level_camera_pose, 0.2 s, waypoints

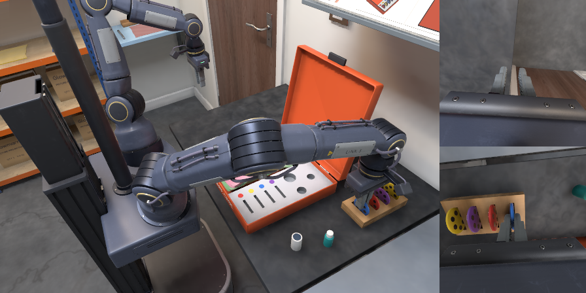R 311 672 511, 0 100 0, -90 0 -43, 5. L -135 583 1083, 0 100 0, -43 0 90, 22. Base. Camera 725, -7 65 76, 99 10 0
R578668378500600500410500457005 L466646521500600500457500590022 B500500500

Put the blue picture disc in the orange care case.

R578667378500600500410500457000 L466646521499600501457499590022
